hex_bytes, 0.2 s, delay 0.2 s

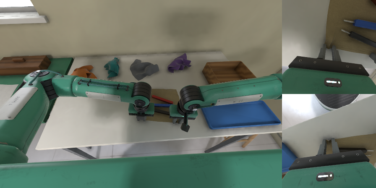R 182 559 248, 0 100 1, -100 0 7, 19. L 2 559 264, 0 100 0, 100 0 -6, 21. Head -3 53. Camera 572, 0 80 60, 100 0 0

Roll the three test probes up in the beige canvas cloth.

7F88208017FF7ED7FFEFD7FF8178007ED809801F3E800800
